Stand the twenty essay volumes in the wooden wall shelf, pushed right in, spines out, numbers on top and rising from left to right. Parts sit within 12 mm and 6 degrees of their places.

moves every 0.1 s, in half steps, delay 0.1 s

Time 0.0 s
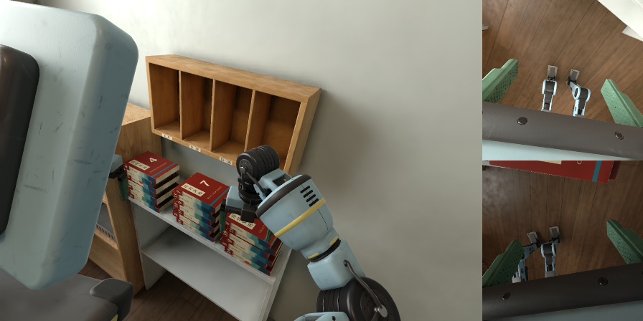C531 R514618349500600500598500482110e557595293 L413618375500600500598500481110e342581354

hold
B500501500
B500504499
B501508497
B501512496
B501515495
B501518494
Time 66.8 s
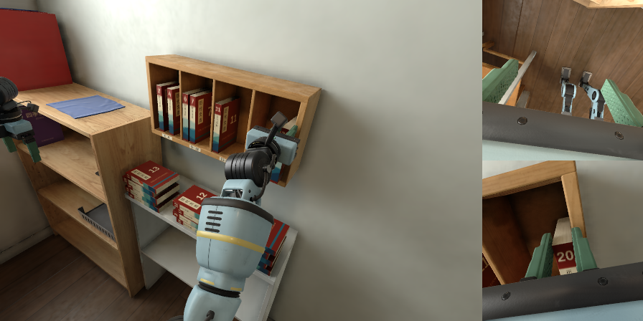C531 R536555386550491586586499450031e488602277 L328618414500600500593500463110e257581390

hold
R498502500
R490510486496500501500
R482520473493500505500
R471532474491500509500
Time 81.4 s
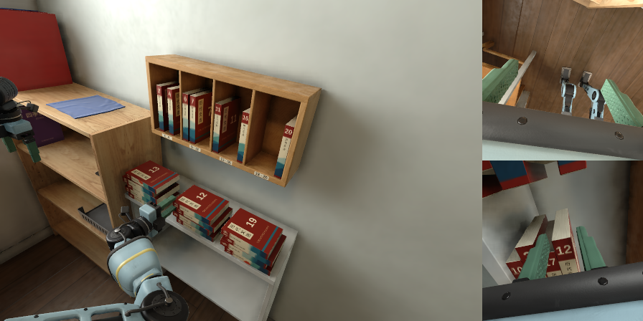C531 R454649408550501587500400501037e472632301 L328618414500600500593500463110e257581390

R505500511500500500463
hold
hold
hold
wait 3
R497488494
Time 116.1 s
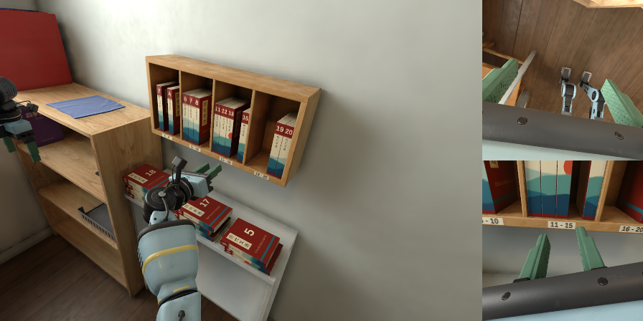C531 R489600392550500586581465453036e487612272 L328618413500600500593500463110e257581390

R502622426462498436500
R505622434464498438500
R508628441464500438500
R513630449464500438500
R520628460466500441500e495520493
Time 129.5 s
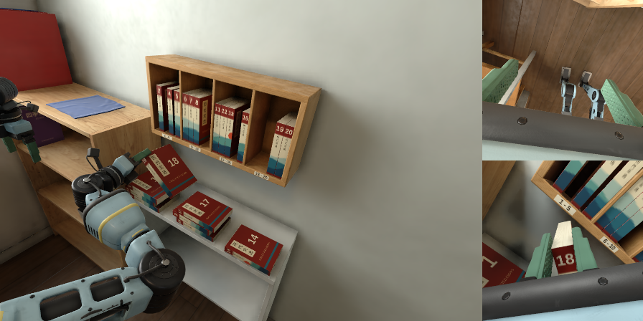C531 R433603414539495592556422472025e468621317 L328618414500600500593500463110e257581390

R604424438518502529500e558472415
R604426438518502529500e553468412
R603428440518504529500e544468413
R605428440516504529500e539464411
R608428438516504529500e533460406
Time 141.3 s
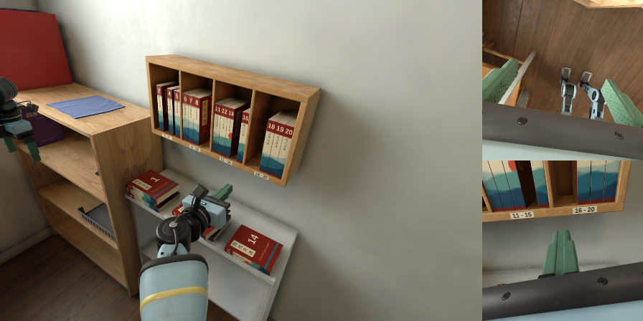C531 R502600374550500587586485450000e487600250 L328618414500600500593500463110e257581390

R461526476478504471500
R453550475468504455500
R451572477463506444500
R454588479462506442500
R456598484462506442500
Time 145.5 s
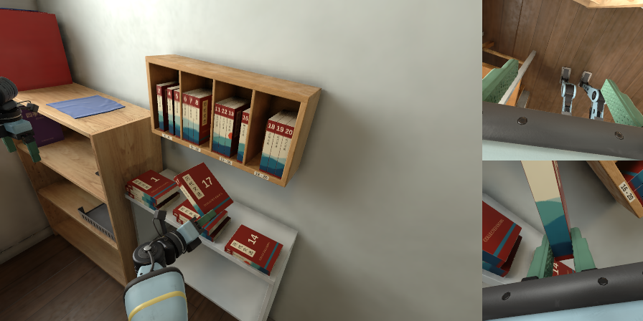C531 R491626374557504582551420468023e486613258 L328618414500600500593500463110e257581390

R530410486542494560500
R532410490542494558500
R537412497541494556500
R538418501537496552500
R532438502529496538500
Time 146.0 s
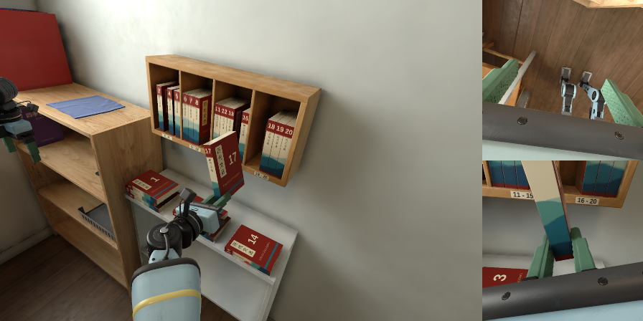C531 R501601372551503586585480450023e487598248 L328618414500600500593500463110e257581390

R522458503521498525500
R510480503510498512500
R502492502504500503500
hold
hold
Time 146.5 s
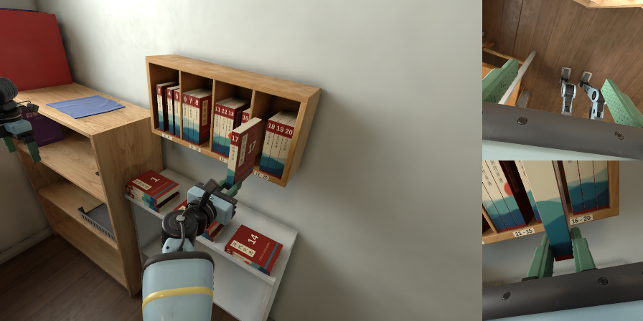C531 R505594372550501587587501450023e487598248 L328618414500600500593500463110e257581390

hold
hold
R510496518
R521496539502500498500
R532496559
R541498570
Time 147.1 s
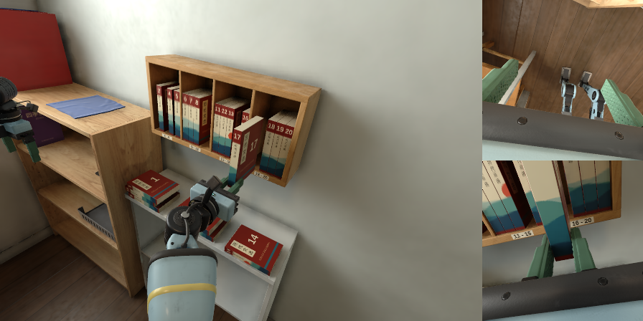C531 R507593376550501587587500450023e487601252 L328618413500600500593500463110e257581390

R545498571e501536577
R544500563502502498500
R537498541
R529498522
R519502507
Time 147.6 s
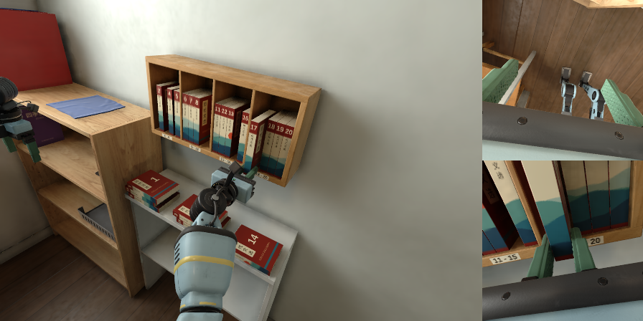C531 R518594393550501586586500450023e487610270 L328618414500600500593500463110e257581391

R510508501502500500514
R508506499500502500513
hold
hold
R497502495
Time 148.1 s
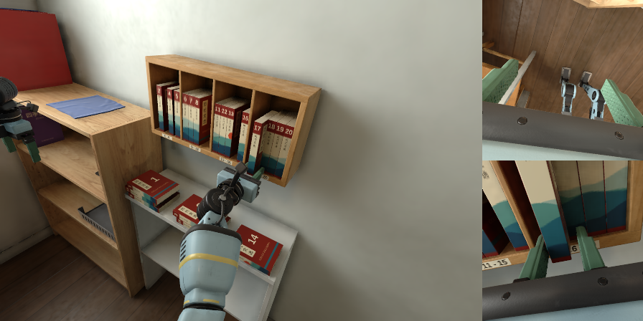C531 R521595394550500586586500450036e487611272 L328618413500600500593500463110e257581391

R483498477
R473494460
R480486453
R500482458
R514484474
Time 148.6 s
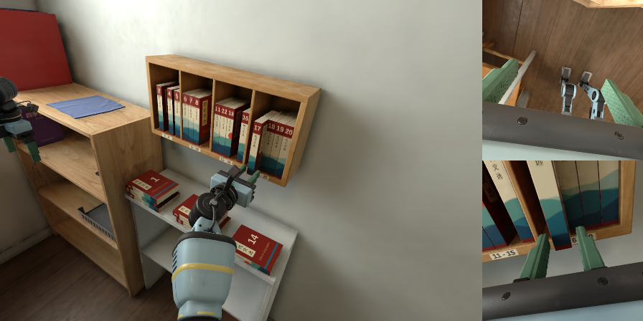C531 R517593387551500586586500449036e488608264 L328618413500600500593500463110e257581391

R521488491
R526492514
R525498536
R524500546
R522500542
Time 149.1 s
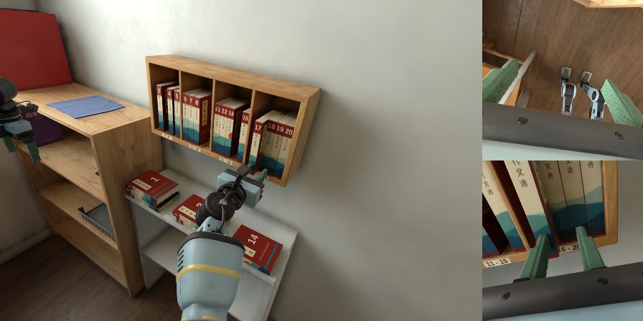C531 R523591387550500586586500450036e488607265 L328618413500600500593500463110e257581391

R518500531
R512500518e499498520
R505500509
hold
hold
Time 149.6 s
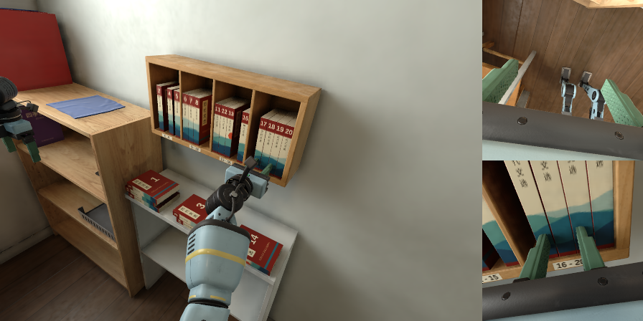C531 R526591394550500586586500450036e488609273 L328617413500600500593500463110e257581391

R493500489
R483504475
R458524470495500493500
R431548472490500484500
R408572479484500471500
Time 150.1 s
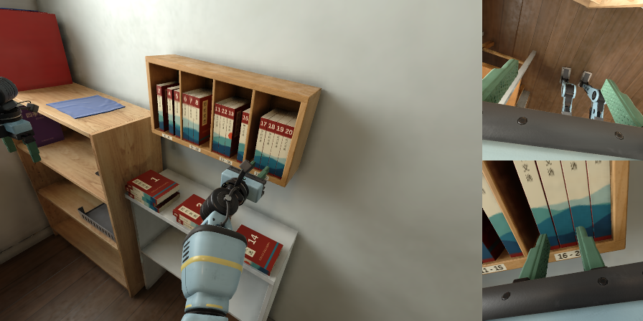C531 R522593390550501586586498450036e488609267 L328618414500600500593500463110e257581391

R397584486477500460500
R392590491472500454500e495522495
R392592493471500449500e493530509
R391592497469500447500e491542521
R393594499469500447500e485552532
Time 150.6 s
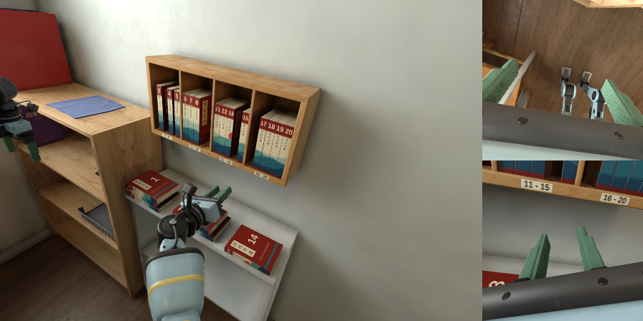C531 R495614386551501586578457455036e486615263 L328618414500600500593500463110e257581390

R393594503467500445500e480558540
R396594506467500445500e473564547
R395598512466500443500e466570554
R400598518466500443500e459568561
R407598527466500443500e452564566
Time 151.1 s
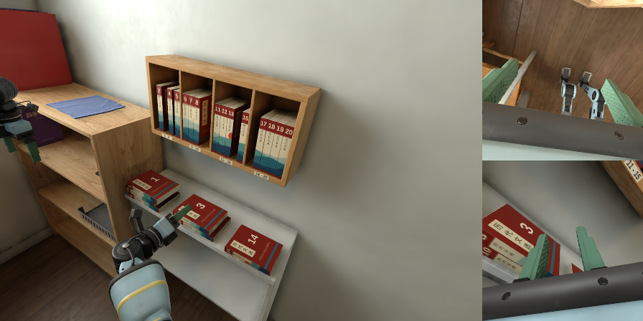C531 R467640386551501586544413475036e480631275 L328618413500600500593500463110e257581390

R417590533469500445500e450558566
R435570531476500458500
R458546522482500471500
R482522512
R494508503497500495500
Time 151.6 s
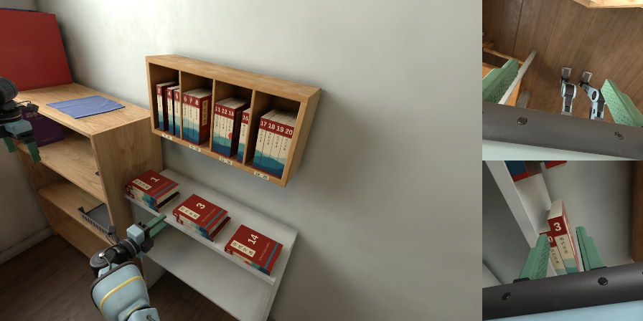C531 R447660394551501586502400499036e469644289 L328618414500600500593500463110e257581391

hold
R500500500
R504500503
R510500518500500502500
R519500535
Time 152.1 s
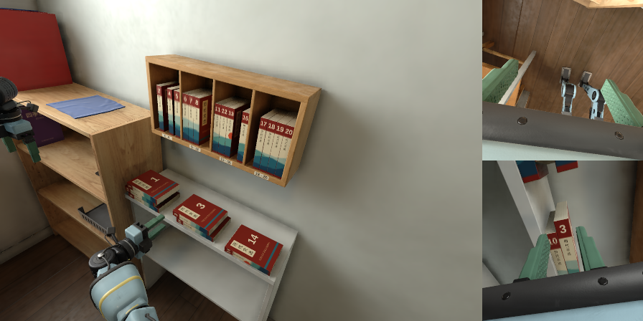C531 R446661394551501586500400501036e468645290 L328618414500600500593500463110e257581390

R528500548
R531500553e496490532
R531498551e496488532
R526500544e494492525
R518500529e494496517
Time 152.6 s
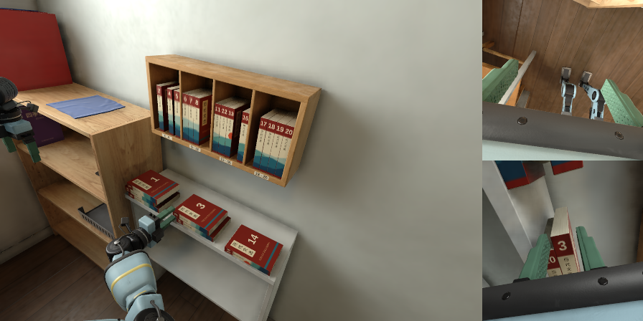C531 R453661406551501586501400501036e467643297 L328618414500600500593500463110e257581391

R512500518500500500464e496496512
hold
hold
hold
hold
hold
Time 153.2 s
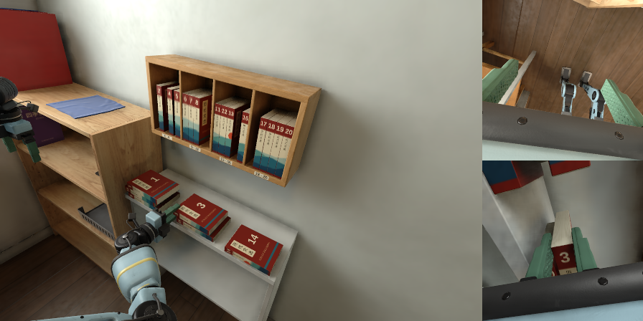C531 R456661411551501586501400501025e466642299 L328618414500600500593500463110e257581390

hold
R497488494
R492474487500500502500
R480446481503498508500
R469418477508496515500
R461390478514494530500e521474493
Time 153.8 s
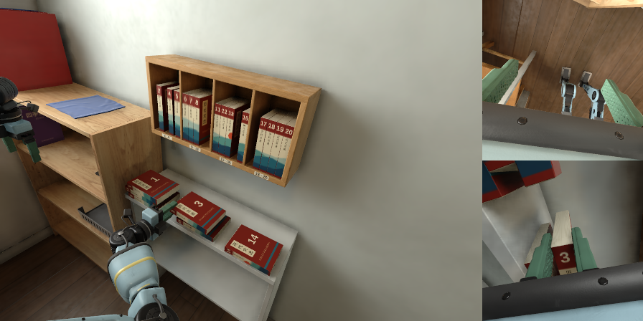C531 R453654408551504586508400500025e468641298 L328618414500600500593500463110e257581390

R456370482518490543500e522468501
R459358490521486549500e519466509
R462358499521486551500e512468518
R465354503523486554500e506466529
R465356505524486556500e501468536
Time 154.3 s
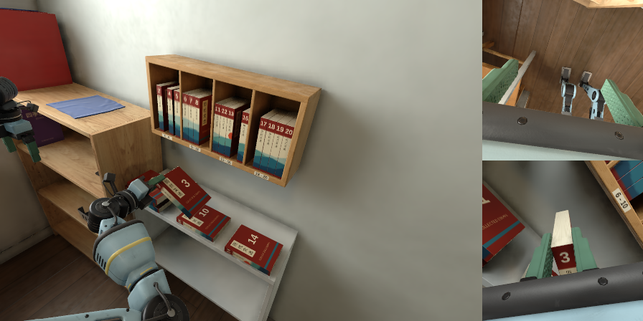C531 R443619405538511592551415488025e472633299 L328617414500600500593500463110e257581390

R467356507524486558500e494470544
R470352512524486558500e485468552
R473354516524486558500e480466558
R477356521524486558500e473466563
R480360526522488558500e467466566
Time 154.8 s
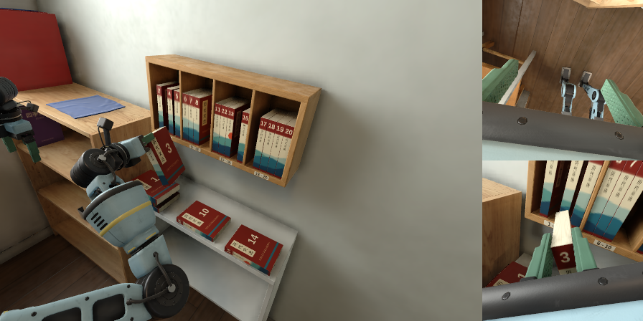C531 R435581408520508598590460484025e470624312 L328618414500600500593500463110e257581390

R484366528523488554500e461462565
R489398523518492541500
R496432516512494528500
R499466508
R502488502504500503500
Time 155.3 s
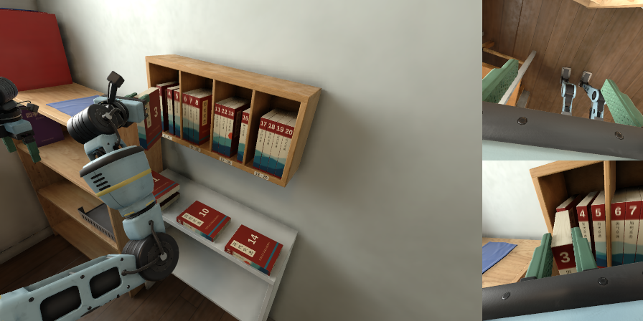C531 R432555414510501599599500490025e461615326 L328618414500600500593500463110e257581390

R500498500
hold
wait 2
R498498498504500501500
hold
hold
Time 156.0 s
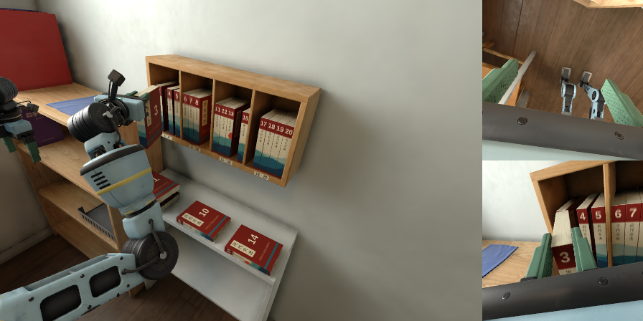C531 R432554415510500599599500490025e461615327 L328618414500600500593500463110e257581390

hold
R508498517500500498500
R516498532
R516500532500500498500
R514498518
